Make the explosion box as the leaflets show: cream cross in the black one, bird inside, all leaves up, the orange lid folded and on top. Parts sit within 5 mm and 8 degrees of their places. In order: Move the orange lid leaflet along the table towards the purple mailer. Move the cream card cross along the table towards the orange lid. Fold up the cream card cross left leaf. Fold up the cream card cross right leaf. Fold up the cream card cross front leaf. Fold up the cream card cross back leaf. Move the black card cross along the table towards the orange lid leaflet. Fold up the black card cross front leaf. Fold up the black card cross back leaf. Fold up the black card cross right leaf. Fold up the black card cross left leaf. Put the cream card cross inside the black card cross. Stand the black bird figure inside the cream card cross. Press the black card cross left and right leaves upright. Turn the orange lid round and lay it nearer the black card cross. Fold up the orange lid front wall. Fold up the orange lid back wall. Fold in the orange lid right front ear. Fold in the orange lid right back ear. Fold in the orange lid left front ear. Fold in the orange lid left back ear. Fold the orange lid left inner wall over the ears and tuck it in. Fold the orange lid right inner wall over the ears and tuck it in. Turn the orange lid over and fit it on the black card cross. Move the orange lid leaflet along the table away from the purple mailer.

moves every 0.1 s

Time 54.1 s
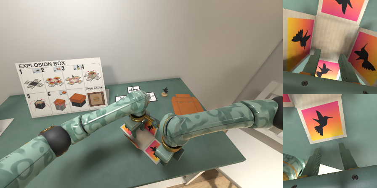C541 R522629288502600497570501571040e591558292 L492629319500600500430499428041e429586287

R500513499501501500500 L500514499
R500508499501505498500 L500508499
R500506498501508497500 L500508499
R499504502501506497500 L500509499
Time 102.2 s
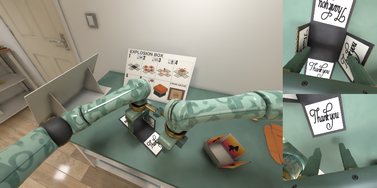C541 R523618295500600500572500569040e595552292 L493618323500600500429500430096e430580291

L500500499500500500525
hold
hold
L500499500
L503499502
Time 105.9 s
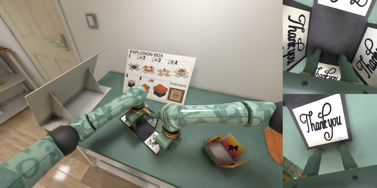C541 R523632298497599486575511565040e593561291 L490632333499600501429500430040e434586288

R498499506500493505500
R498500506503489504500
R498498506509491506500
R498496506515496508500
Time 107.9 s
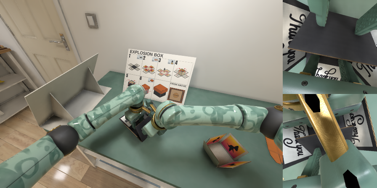C541 R502624319470590532572500570040e590567291 L490631332505600496429500430040e434586288

R490511510505500505500 L500505498485500486500
R493511508497500497500 L499504499486500487500
R496508505494500494500 L494498504494499495500
R498506502494500494500 L488492511503499504500
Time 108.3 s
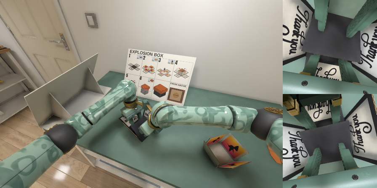C541 R500628322472592529572500570040e586569291 L489630333517597483429500430040e433585288

R499506500492500492500 L482493518509500509500
R499507501490500490500 L477498523511500511500
R499508501490500490500 L476504523510500510500
R499507501491500492500 L480506520509500509500
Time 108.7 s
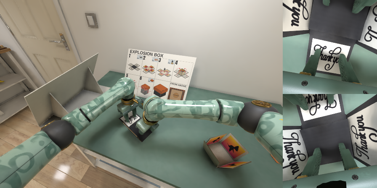C541 R499631322485598516571500570040e578567295 L480630342503600496429500430040e431583289

R499504500495500495500 L489508511506500505500
L497508504
L500506500
L499506500
hold
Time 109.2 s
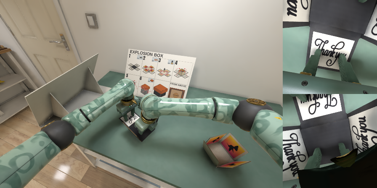C541 R499632323488598513571500570039e575566297 L478632345500600500429500430040e431583290

hold
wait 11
R500499500499500499500
R499484501497500497500
R497467503495500495500
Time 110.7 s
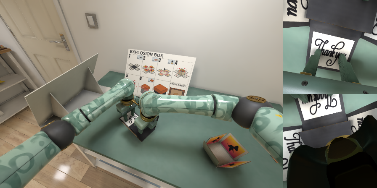C541 R499627323490599510571500570040e574564298 L478632345500600500429500430040e431583290

R496455504493500493500
R496452503492500492500
R497457503494500494500
R498469503496500497500
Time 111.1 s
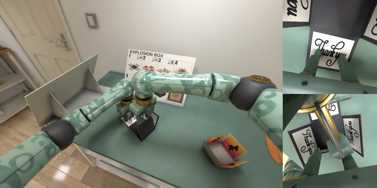C541 R498609324499600502571499570040e567549302 L478632345500600500429500430040e431583290

R500484501
R501499499
R504517497
R507530494
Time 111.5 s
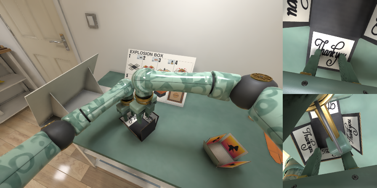C541 R499611323500600500571500570040e567548302 L478632345500600500429500430040e431583290

R518527483
R526516475
R514517487 L499503500
R496524505 L499500501
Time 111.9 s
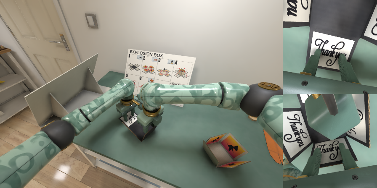C541 R505620317500600501571500570040e575554300 L478631345500600500429500430040e431583290

R489532511 L494495505
R493534507 L488491510500499501500
R498527502 L480492519501499502500
R500517500 L474497526502500502500
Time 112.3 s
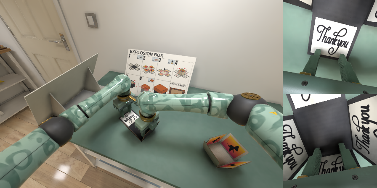C541 R502632319500600500571500570040e570562299 L471629351498600501429499429040e430580291

R499509500 L480503520502500502500
R499506500 L492507507502499501500
R500507500 L499508501503496500500
R500508500 L499508500503493499500
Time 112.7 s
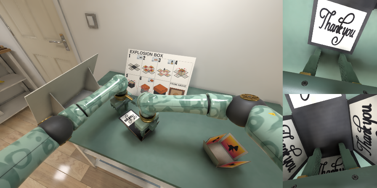C541 R502633320500600500571500570039e570563299 L468632354497600504432501427040e430579292

L501505499502494499500
L503503496
R499508501 L506503494
R498508501 L507502494
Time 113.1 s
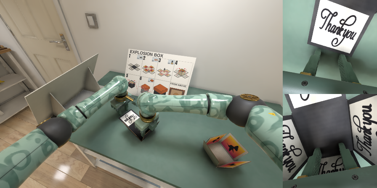C541 R502633320500600500571500570039e570563299 L468632354496600506435502424040e429581291

hold
L507502495499500498500
hold
hold
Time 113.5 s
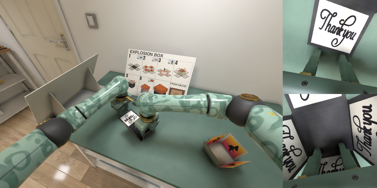C541 R502633320500600500571500570039e570563299 L468632353496600507434503425040e429581291

L506501496493499503500
L505498497489498508500
L506497497490500508500
L506498497494503503500
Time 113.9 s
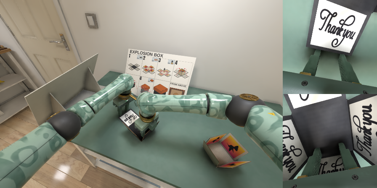C541 R502633320500600500571500570039e569563299 L468631353485599497434488426040e437576293

L507500497496509500500
L507501498496512497500
L506499498493509491500
L506497498490504484500
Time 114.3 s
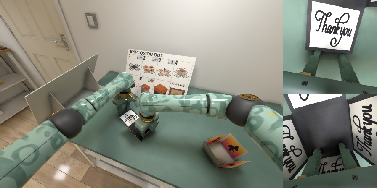C541 R502633320500600500571500570039e570563299 L469630353491599492425488435040e439574294

L507493497490501481500
L507490496491500482500
L509486494495500487500
L510484493500500492500
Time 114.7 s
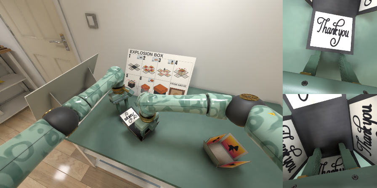C541 R502633320500600500571500570039e570563299 L470625352511598484424498435040e436573295

L511482490
L512482488501500498500
L514482487500499499500
L515484485498497500500
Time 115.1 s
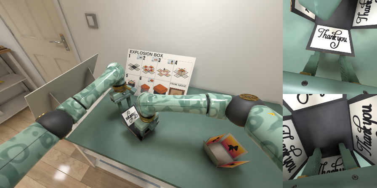C541 R502633320500600500571500570039e569563299 L475617347514598486425502434040e430575294

L516492484497495500500
L517501483497495499500
L518507481496497497500
L520510480494499495500
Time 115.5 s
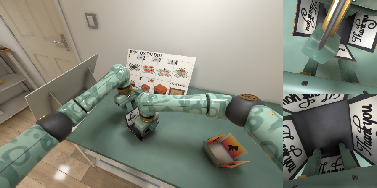C541 R502633320500600500571500570039e569563299 L483617340517597483429500429040e430577293

L519514480491500492500
R499508501501500501500 L517514483489500489500
R500507501506500505500 L514513486488500488500
R501505500512500511500 L512512488489500490500
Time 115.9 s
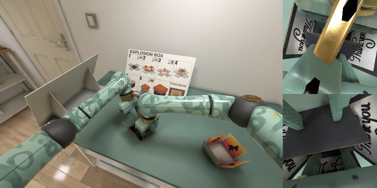C541 R502633320495600505571500570039e572564298 L490623332531590468429500429040e432582290

R501505499515500514500 L510512490496500496500
R502502498514500513500 L508511493504500503500
R506488494508500508500 L504508496507500506500
R510470489502500502500 L501506498506500507500e503505496
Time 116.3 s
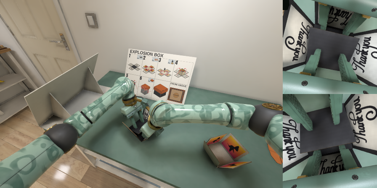C541 R503631318480596520571500570040e584567293 L493627330529591471429500429040e433585288

R509454491495500495500 L501506498508500508500
R506449492489500489500 L501507498510500510500
R508451490486500486500 L501508498510500510500
R513459485487500487500 L500508499509500509500
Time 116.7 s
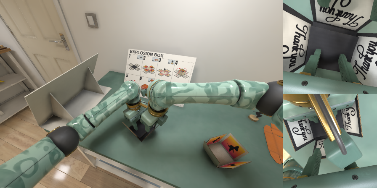C541 R508610314494600507571500570040e583551297 L493630329515598484429500429040e435587287

R520475479491500491500 L501505499
R523490476495500495500 L500503499502500502500
R517499483
hold
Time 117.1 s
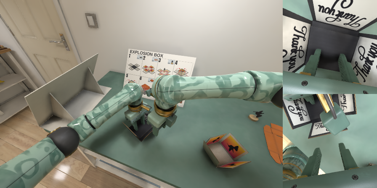C541 R515605307500600501571499570040e586543297 L493630329512599489429500429040e434587287

hold
hold
R503500503499496499472
R506500507499491500500
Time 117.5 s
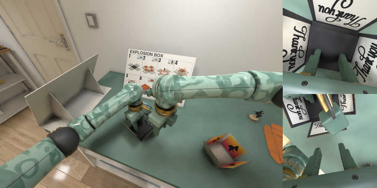C541 R515605308500600500568500573023e586543297 L493630329512599489429500429040e435587287

R510499512500486500500
R512500514500483500500
R512500515500482500500e508510496
R512500515500483500500e507510496
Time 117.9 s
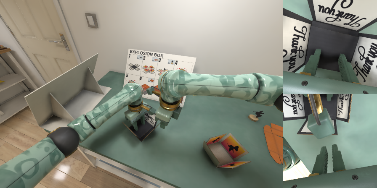C541 R520605313500600500549500587012e590546295 L493630329512599488429500429040e434587287

R512500514501483499500e505508497
R512500515501482499500 L500502499
R512500515500482500500
R511499515500482500500
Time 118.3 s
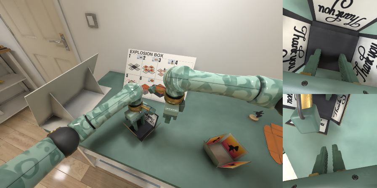C541 R525605320500600500525500597012e592549294 L493630329512599488429500429040e434587287

R510499515501482500500
R508500515501482500500 L501501499499501500500
R506500516500483500500 L503498501498506499500
R503500516500483499500 L504493504497510498500
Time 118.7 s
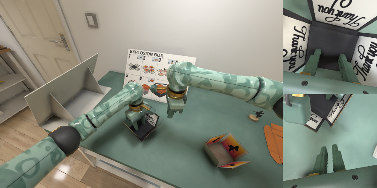C541 R528605326500600500499500600012e593551293 L494630330512598486426500433040e435587287

R501500516500482499500 L500487507499508499500
R499499516501482500500 L496484509502503501500
R496499517501483500500 L491483511505501504500
R495500518500483500500 L488481514507500506500
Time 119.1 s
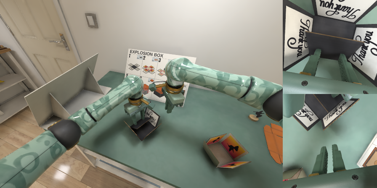C541 R527605334500600500473500596012e589553295 L492623334508599489422500437040e436582290

R494500518500482500500 L484480519509500507500
R494500517501482500500 L482479523509500507500
R493499517501483500500 L483477521506500505500
R493499517501483500500 L486476517
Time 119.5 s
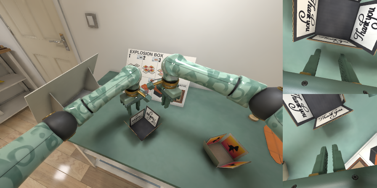C541 R524605341500600500449500586012e582555297 L485614342500600499422500437040e434576293

R494500515501485500500 L487474516501500501500
R494500509501489500500 L488472516
R485499492500494500500 L490480512
R473499475 L492491509
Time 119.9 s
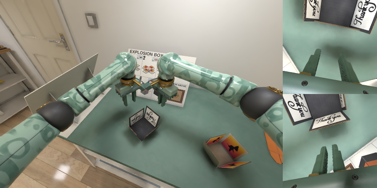C541 R519605342500600500437500578012e577556298 L480605348500600500422500437040e433568296

R467500467 L493497508
R466500465 L493497508
R467501466500500500500 L493497508
R469505468 L493497508
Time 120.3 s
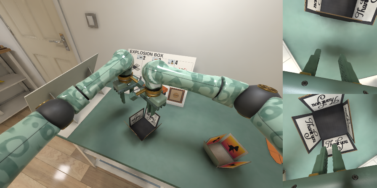C541 R507606329500600500437500578012e573555299 L477604352499600500422500437040e433567297

R478517477 L494497507
R487528487e491522497 L494497507
R495530494e495524495 L495498507
R499524498500500500500e498519495 L496498505
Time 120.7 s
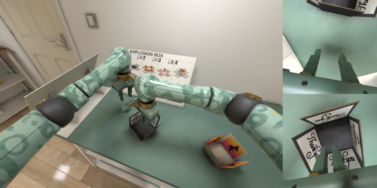C541 R501617323500600500437500578012e569562299 L475603355500600500422500437040e434565297

R500514499 L497498502
hold
hold
hold
R500499499500500500540
